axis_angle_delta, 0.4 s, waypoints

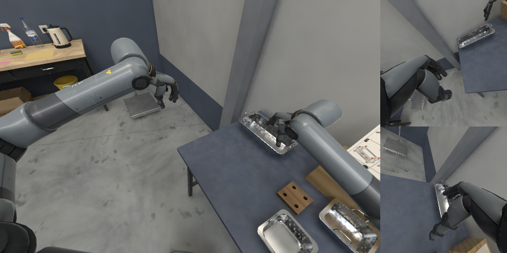R 592 -295 308, 1 1 -100, 100 1 1, 96, tips 17 -13 122, 29 105 124, 6 107 125, -18 107 121. L 590 151 431, 0 2 -100, -86 51 1, 39, tips 17 -19 123, 26 -75 125, 6 -75 124, -13 -40 66. Base. Camera 130 10 776, 70 8 -71, 12 -99 0

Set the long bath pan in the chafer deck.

right position: 0.0 0.0 0.0; thumb: 0.0 0.0 0.0; index: 0.0 0.0 0.0; middle: 0.0 0.0 0.0; ring: 0.0 0.0 0.0
left position: 0.0 -0.1 0.0; gripper: 3.9; thumb: 0.0 0.0 0.0; index: 0.0 0.0 0.0; ring: 0.0 0.0 0.0
base: 11.8 -0.6 -5.6
